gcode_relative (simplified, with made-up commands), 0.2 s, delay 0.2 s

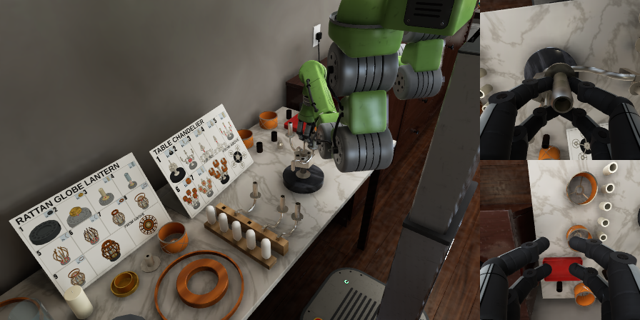R 393 -510 328, 0 0 -100, 0 100 0, 22, tips 18 -19 147, 18 19 147, -18 19 147, -18 -19 147. L 350 -83 234, 0 1 -100, 14 99 1, 13, tips 18 15 147, 18 -14 146, -18 -5 145, -18 5 145. Base. Camera -187 847 923, 57 -58 -58, -75 -65 -8

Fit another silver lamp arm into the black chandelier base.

T1 G91 G1 X0.0 Y0.0 Z0.0 A0.0 B0.0 C0.0 S21.9
T2 G91 G1 X8.1 Y-48.0 Z20.2 A-0.4 B0.0 C-1.7 S0.0
